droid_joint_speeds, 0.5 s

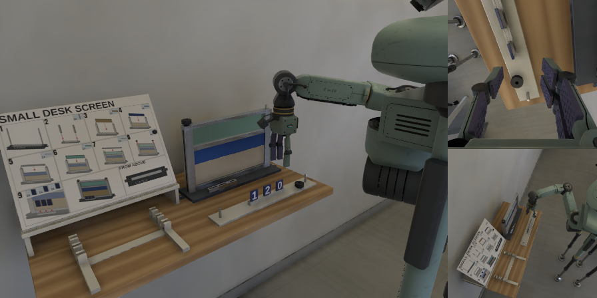R joints 72 100 -74 119 -73 99 -24, 623 -76 923, 0 0 -100, 96 -28 0, 54. Torso joints 611. Base. Camera -51 633 1310, 77 -54 -34, -59 -81 -3

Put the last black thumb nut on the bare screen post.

[0.33, -0.23, -0.13, 0.16, -0.24, -0.03, -0.71, 0.55, 0.001, 0.000, 0.000, 0.000]
